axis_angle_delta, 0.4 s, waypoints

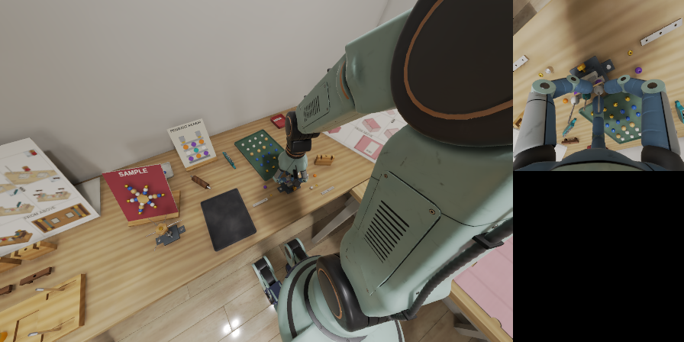R 291 -87 67, 0 0 -100, 86 52 0, 20, tips 0 -18 133, 16 9 132, -16 9 133. Base. Head -28 55. Camera 44 176 605, 51 -27 -82, -47 -88 0

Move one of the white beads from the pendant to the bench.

position: 0.0 0.0 -0.2; rotation: -0.31 -0.91 -0.28 0.1; gripper: 0.0; thumb: 0.0 0.7 -0.2; index: -0.6 -0.4 -0.2; middle: 0.7 -0.4 -0.2
base: -0.1 0.0 0.0
head: 0.0 -0.2
